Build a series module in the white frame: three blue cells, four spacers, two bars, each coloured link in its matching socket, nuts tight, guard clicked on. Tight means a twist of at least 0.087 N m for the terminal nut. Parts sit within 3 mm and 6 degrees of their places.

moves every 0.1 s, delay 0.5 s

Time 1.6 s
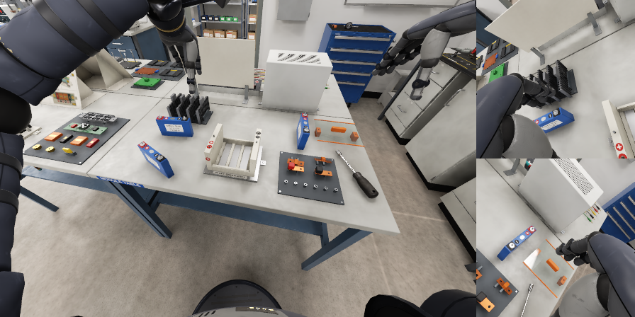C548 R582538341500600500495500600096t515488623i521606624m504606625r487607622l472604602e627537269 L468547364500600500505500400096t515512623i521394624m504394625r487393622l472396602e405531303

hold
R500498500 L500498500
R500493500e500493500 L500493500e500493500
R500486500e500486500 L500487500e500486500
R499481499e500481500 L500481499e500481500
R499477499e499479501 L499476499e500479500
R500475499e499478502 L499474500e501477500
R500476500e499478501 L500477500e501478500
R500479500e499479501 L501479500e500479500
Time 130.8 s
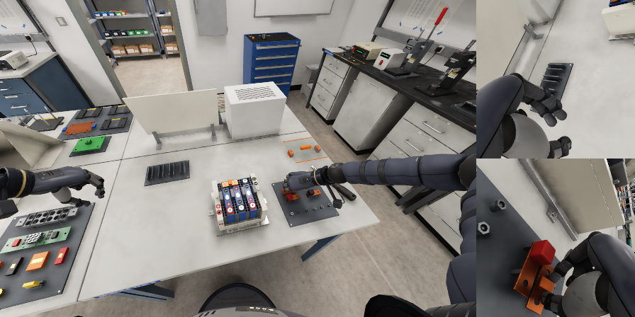C548 R555661351492591541401497486003t515534624i516561625m507543574r490540566l479539559e613558293 L392607310500600499447500415019t515470624i524436625m507436625r490460566l478461560e360559214

R493473494498499500500m500500497r500500497l501501498e506483495
R485466490496499499500i502490497m500500497l500500498e504478496
R472464485493499499500m500500497r500501497l500500498e498474502
R462467480491498498500e491476509
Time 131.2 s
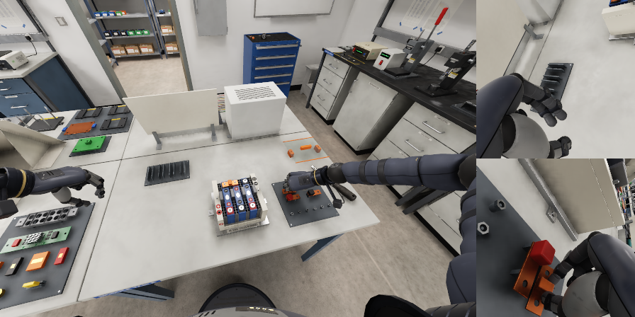C548 R555660351492591541401497486002t515534624i516559625m507543571r490540563l479540556e613558293 L392607310500600499447500415019t515470624i524436625m507436625r490460566l478461560e360559214

R458470478490497498500t501510497m500500497r500501498l500501498e487477512
R459473478490498499500e485480513
R466478481491499499500e485486512
R474482485493499499500m500501499r499501499e491492507
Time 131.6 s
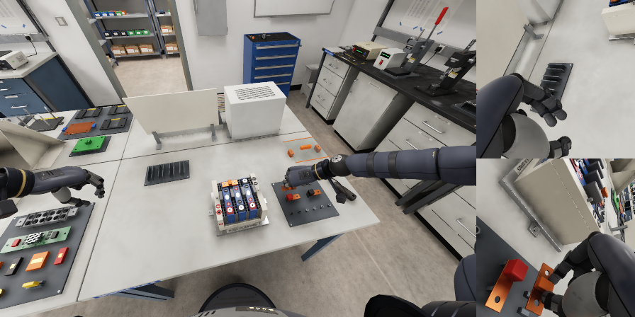C548 R550648347492593537401497485001t515535624i516559625m507544567r490540559l479540553e615552291 L392607310500600499447499415019t515470624i524436625m507436625r490460566l478461560e359559214

R479486488494499499500e491497507
R482490490495499499500e493498506
R481494490495499499500e491501508
R478498489495499500500e489504510
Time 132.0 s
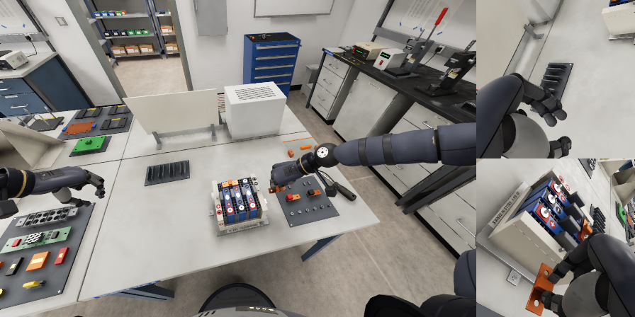C548 R532635337493597523402497482001t515535624i516559625m507544564r490541557l478541551e610542295 L392607310500600499447499415019t515470624i524436625m507436625r490460566l478461560e360559214

R476499487494499500500e485501512
R475500486494499499500e480498514
R475500486494498499500
R476501487495498499500
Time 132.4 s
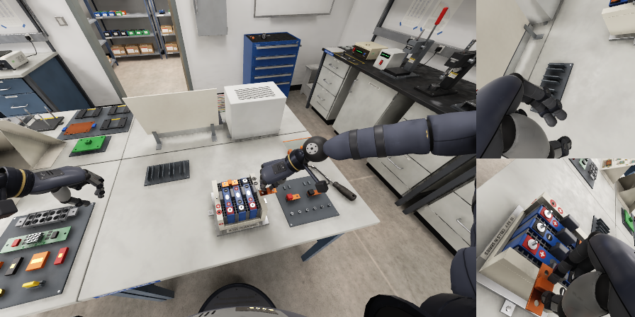C548 R523630332495599515402498481002t515535624i516559625m507545563r490542556l478541551e606539299 L392607310500600499447500415019t515470624i524436625m507436625r490460566l478461560e360559214

R481506490496499499500
R486509492496500500500
R493506496498500500500
R498502499
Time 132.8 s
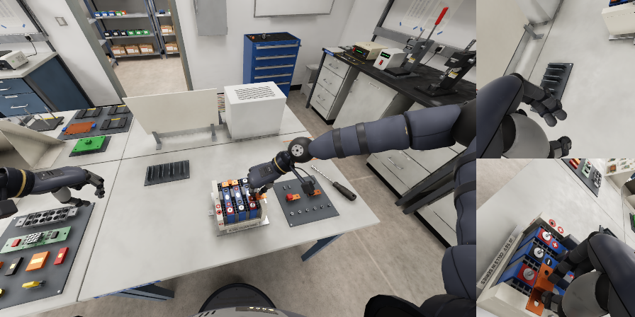C548 R512629326496600506402497479002t515535624i516559625m507545563r490542556l478541551e599539304 L392607310500600499447499415019t515470624i524436625m507436625r490460566l478461560e360559214

hold
hold
R501502499502503501500
R501505499503506502500
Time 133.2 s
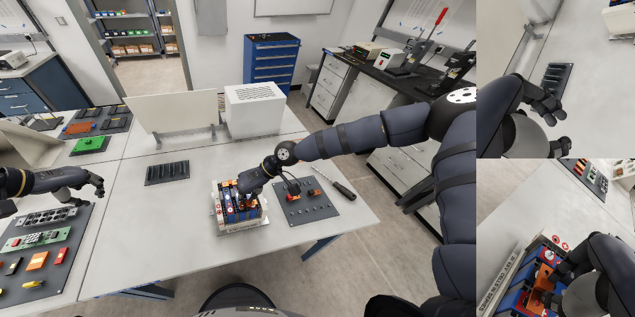C548 R505632321497600499402497478002t515535624i516559625m507545563r490542556l478541551e591540309 L392607310500600499447500415019t515470624i524436625m507436625r490460566l478461560e360559214

R501505500503504501500
R500505500
R500506500500500500500
R500507500
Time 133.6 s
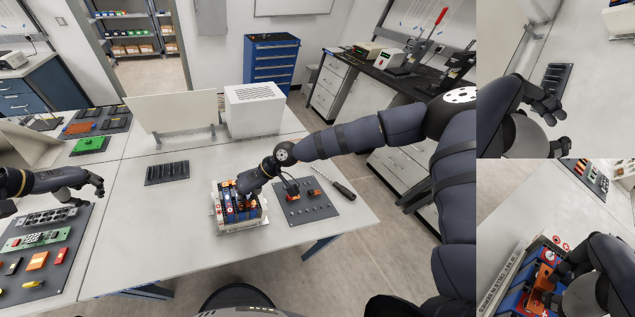C548 R504632321497600500402497479002t515535624i516559625m507545563r490542556l478541551e590540310 L392607310500600499447500415019t515470624i524436625m507436625r490460566l478461560e360559214

R500505500
hold
hold
R500500500t501505499i500495498
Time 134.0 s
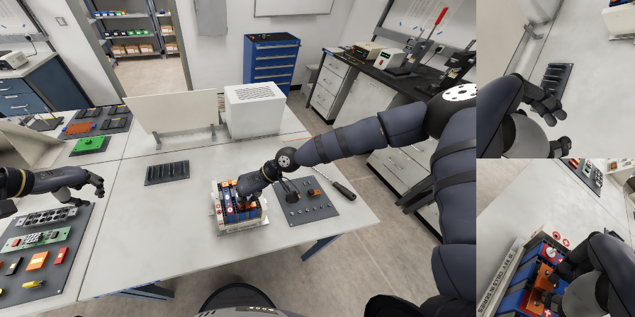C548 R505635322496600504401496483002t515535624i516559625m507545563r490542556l478541551e590538310 L392607310500600499447500415019t515470624i524436625m507436625r490460566l478461560e360559214

Rt501500500i500499500
Rt500499500i500501500
R501498499t500497500i500503500
R501493499
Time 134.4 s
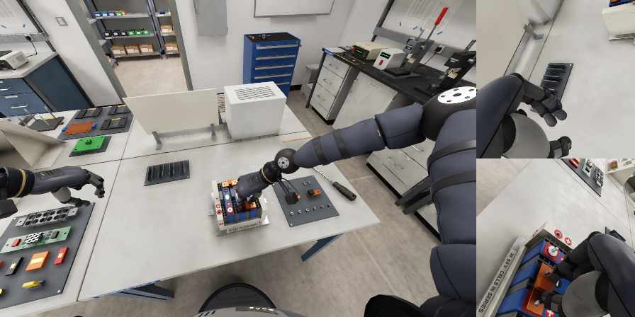C548 R505636322496600503401496483002t515535624i516559625m507545563r490542556l478541551e590540310 L392607310500600499447500415019t515470624i524436625m507436625r490460566l478461560e360559214

R500487500
R500481500m500500502r500499502l500499501
R500478500m500500504r501497503l501497503
R500478500m500497506r500499506l501498505
R500481500t500499500m499499507r500500504
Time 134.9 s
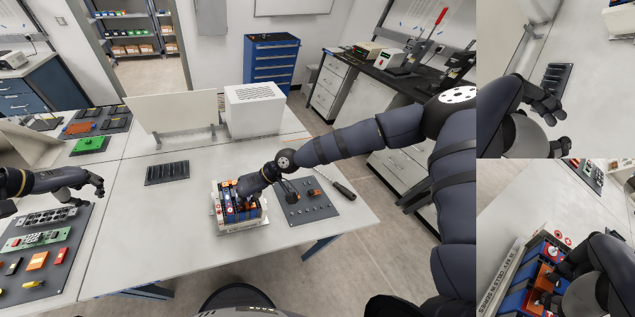C548 R505636321496600503401496483004t515533624i516561626m507545563r490542556l478541551e590539310 L392607310500600499447500415019t515470624i524436625m507436625r490460566l478461560e360559214

R500489500i499500500m499500504r500500503
Rm499501504r500500502l500500502
Rm500500502r500500502
R500500500m500500502r500500502l500500502
